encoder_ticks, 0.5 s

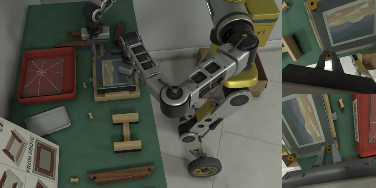R joints 99 4 -116 57 -68 75 135, 550 -35 934, 0 0 -100, 100 4 0, 19. L joints 82 39 -86 108 -96 91 -136, 413 132 934, 0 0 -100, -43 -90 0, 19. Torso joints 416. Base. Camera 424 892 1834, -4 -61 -80, -100 6 0
3178,2099,731,2692,1276,2901,3582,19,2987,2491,1068,3279,960,3084,496,19,416,0,0,2048

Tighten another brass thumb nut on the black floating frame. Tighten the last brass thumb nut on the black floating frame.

3183,2096,721,2691,1286,2897,3722,34,2989,2491,1065,3279,961,3082,357,34,416,0,0,2048
